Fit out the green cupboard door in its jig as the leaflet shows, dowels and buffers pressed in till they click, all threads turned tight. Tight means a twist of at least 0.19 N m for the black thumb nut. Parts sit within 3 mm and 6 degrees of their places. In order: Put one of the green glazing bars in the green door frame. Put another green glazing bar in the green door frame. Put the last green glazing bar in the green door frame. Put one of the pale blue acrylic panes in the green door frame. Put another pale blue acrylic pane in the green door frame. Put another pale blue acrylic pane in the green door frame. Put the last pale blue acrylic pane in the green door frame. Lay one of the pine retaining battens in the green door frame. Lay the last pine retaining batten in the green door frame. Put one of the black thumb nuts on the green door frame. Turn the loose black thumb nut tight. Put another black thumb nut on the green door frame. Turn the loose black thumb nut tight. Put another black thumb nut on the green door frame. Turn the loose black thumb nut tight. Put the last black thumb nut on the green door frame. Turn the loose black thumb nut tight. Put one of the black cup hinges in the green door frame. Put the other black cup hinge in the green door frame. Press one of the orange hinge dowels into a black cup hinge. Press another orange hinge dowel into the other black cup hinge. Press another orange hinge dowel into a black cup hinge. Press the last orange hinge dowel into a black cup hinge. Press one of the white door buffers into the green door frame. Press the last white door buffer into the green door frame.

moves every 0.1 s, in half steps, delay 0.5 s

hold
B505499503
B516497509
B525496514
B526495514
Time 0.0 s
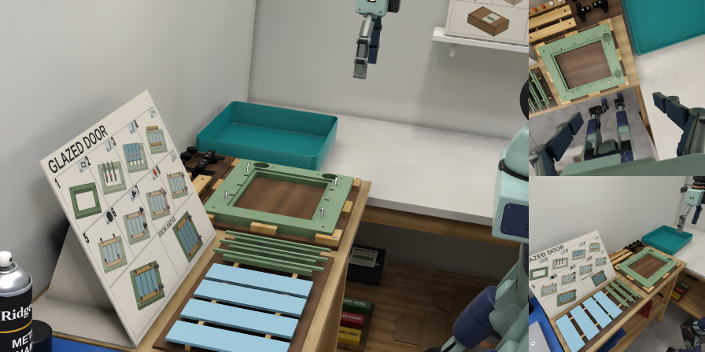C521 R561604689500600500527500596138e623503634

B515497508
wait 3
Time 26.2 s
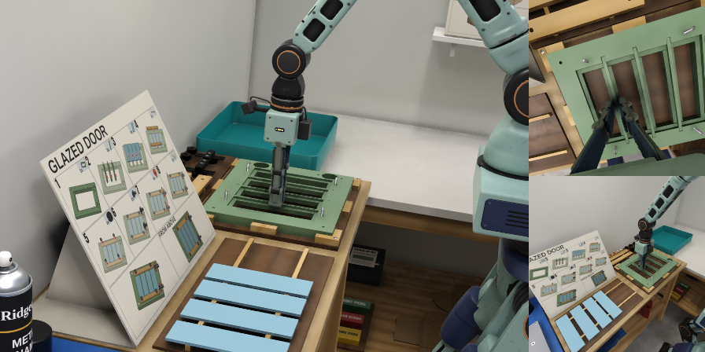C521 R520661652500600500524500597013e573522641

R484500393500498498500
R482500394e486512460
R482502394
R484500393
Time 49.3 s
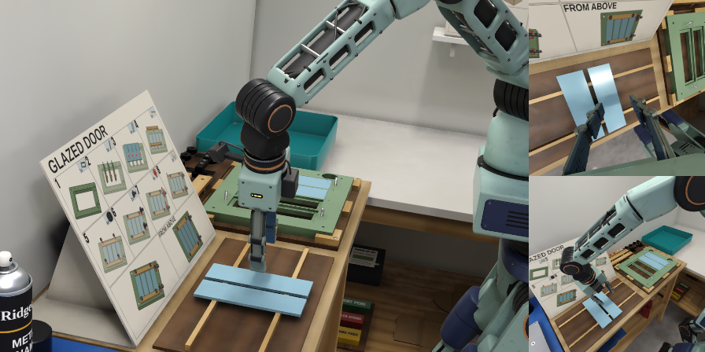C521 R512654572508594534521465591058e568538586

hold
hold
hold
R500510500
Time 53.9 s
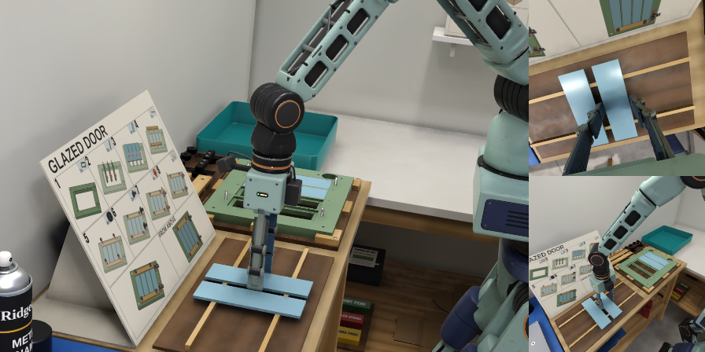C521 R512664573501600500523500597055e566531602

R501460506
R505450532
R507452560
R509470584
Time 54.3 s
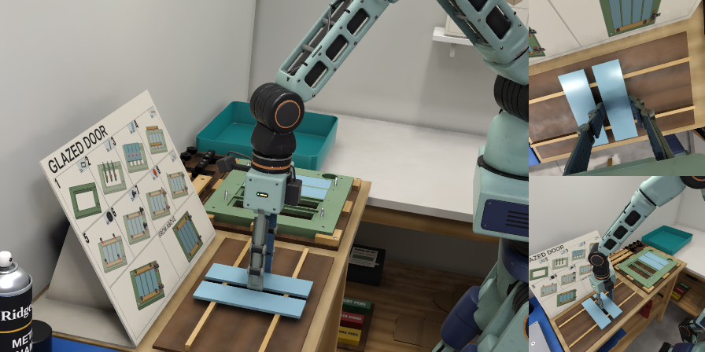C521 R512664572501600500523500597052e566531601

R511490597
R512502603
R511502601
R513500601
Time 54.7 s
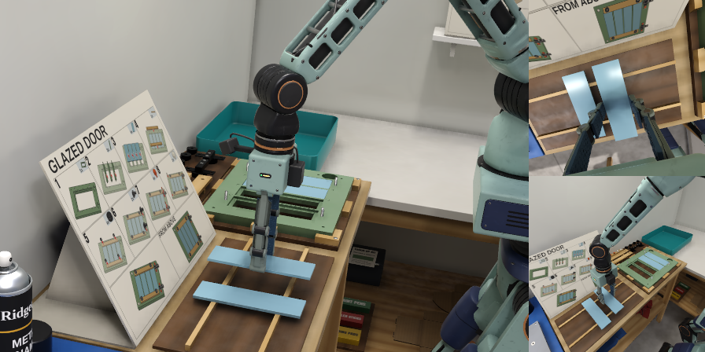C521 R513656577500600500523500597052e570527604

R513498601
R511500601
R511500601
R511500601
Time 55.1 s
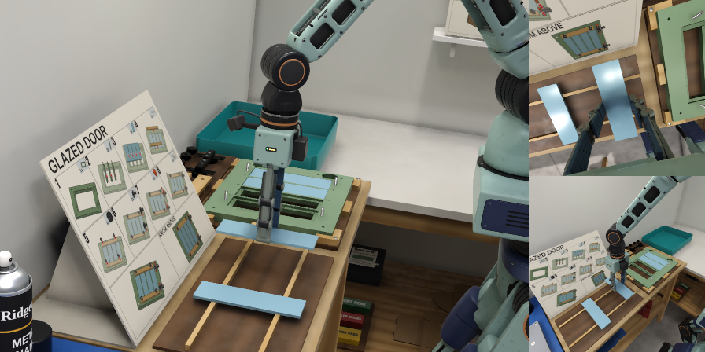C521 R515653599500600499523500597052e574521615

R514500603
R512500603
R511500599
R512502593
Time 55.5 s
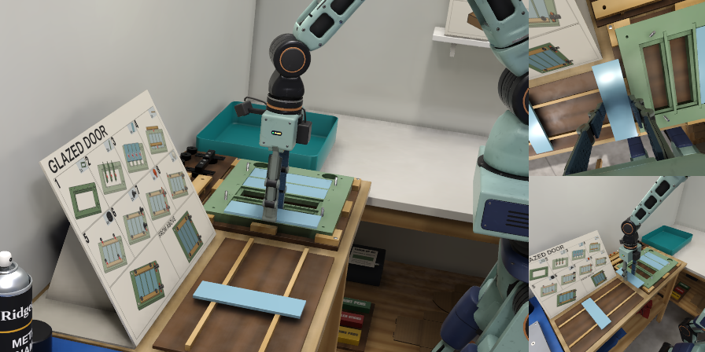C521 R518653621500600499523501597052e576518626

R510508581
R506520556
R503530530
R500522510
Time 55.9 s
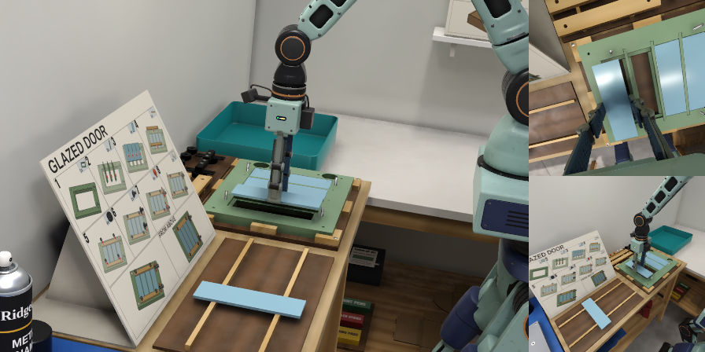C521 R520653644500600499523501597052e578517636

R500510502
hold
R500502500
hold
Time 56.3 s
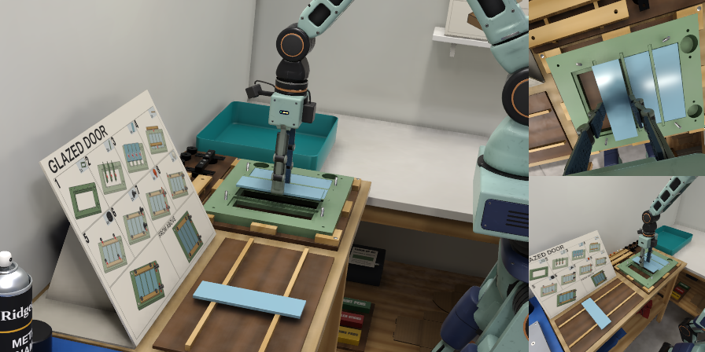C521 R522656659501600499523501597052e578519644

hold
hold
hold
hold
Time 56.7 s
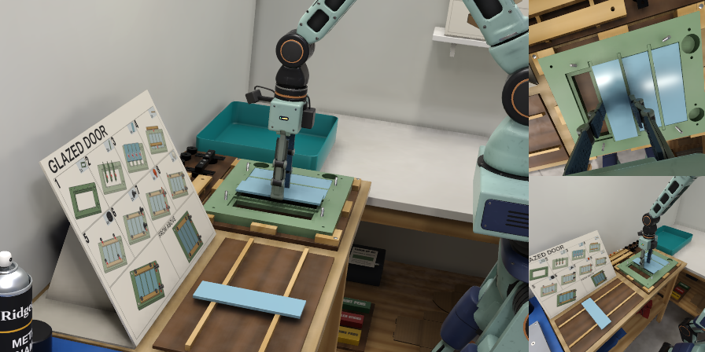C521 R522659660500600500523500597052e576521645

R500504500
R500508500
R500510500
R500508500
R500504500
hold
R500500500
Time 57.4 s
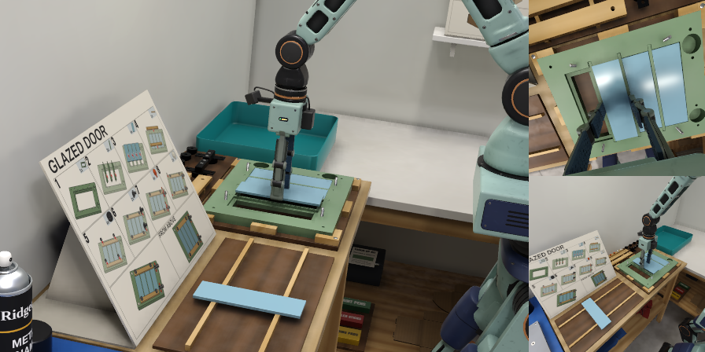C521 R522660660500600500523500597052e575521645

hold
R500500500500500500510
R500500500500500500509
hold
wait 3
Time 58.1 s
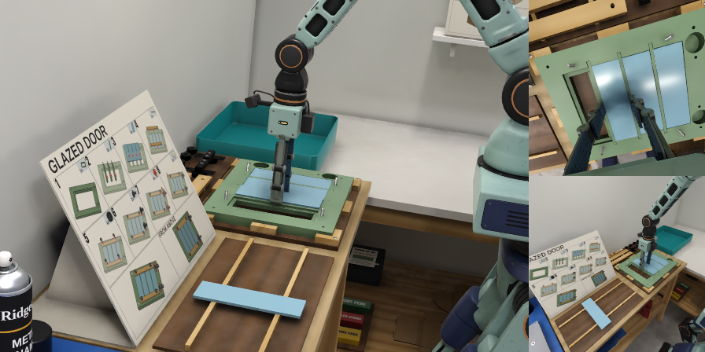C521 R522661660500600500523500597052e574522646

hold
hold
hold
hold
R500480498
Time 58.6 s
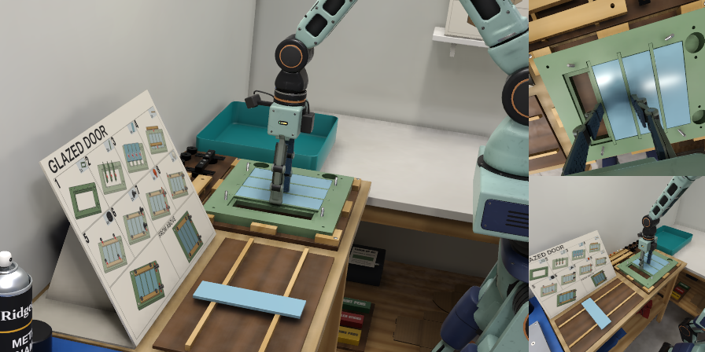C521 R522661660500600500523500597061e574522646

R499460492
R496462458
R490478423
R487490401
R486498395
R486502395
R484500395
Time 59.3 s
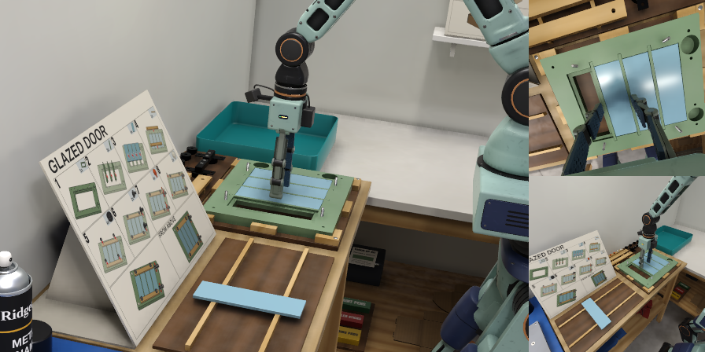C521 R522657659500600500523500597061e577520645

R484500395
R486500395
R486500395
R486500395
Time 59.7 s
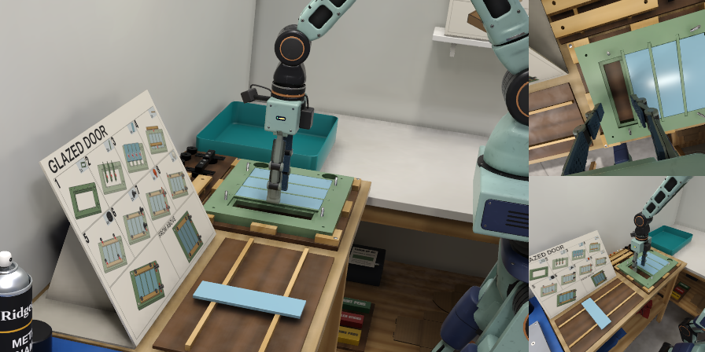C521 R520654639500600500523500597061e577518635

R484500395
R484500395
R486502397
R486500395
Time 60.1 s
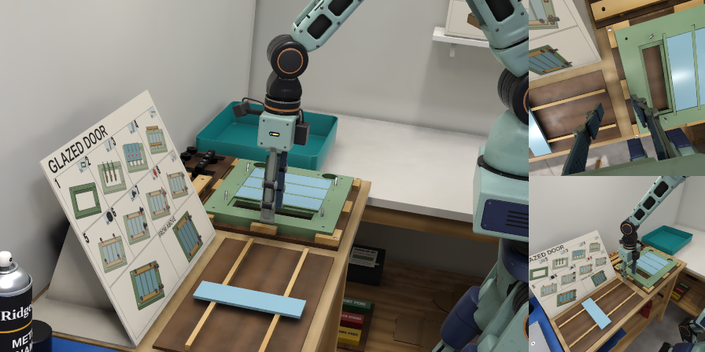C521 R516654616501600500523499597061e575519624

R486500397
R486500397
R487502403
R489506413
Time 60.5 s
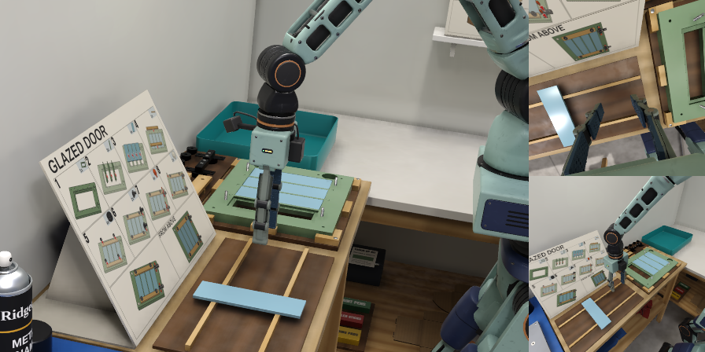C521 R513654593501600501523499597061e572522613

R491520441
R496530470
R499522490
R500508498
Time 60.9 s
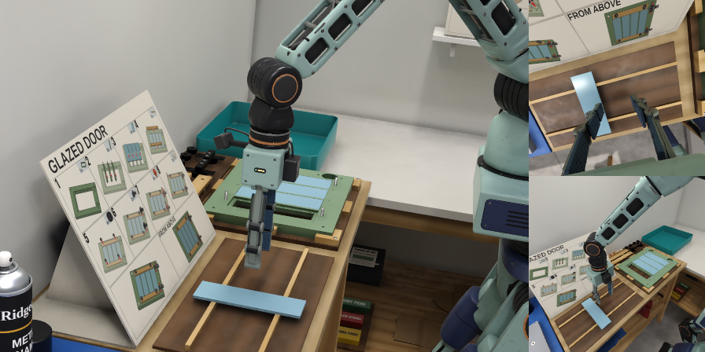C521 R510654570501600501523499597061e570528601

R500502500
hold
hold
R500500502
